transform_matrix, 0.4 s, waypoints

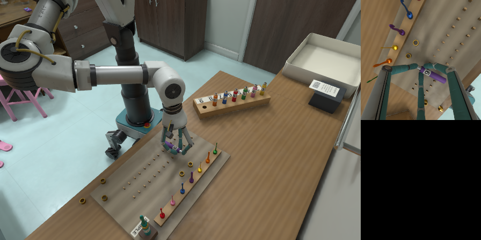R 507 -383 52, 12 -3 -99, -97 21 -12, 19, tips 0 -16 199, 13 8 201, -13 8 201. Base. Camera 724 -790 724, -31 60 -74, 89 45 -1
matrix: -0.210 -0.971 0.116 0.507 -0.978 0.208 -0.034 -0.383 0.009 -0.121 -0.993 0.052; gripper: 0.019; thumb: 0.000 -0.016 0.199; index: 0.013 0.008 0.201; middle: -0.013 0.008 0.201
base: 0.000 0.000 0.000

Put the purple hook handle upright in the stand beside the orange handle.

matrix: -0.221 -0.768 0.602 0.502 -0.975 0.160 -0.153 -0.285 0.021 -0.621 -0.784 0.102; gripper: 0.004; thumb: 0.000 -0.012 0.198; index: 0.001 0.004 0.198; middle: -0.002 0.004 0.197
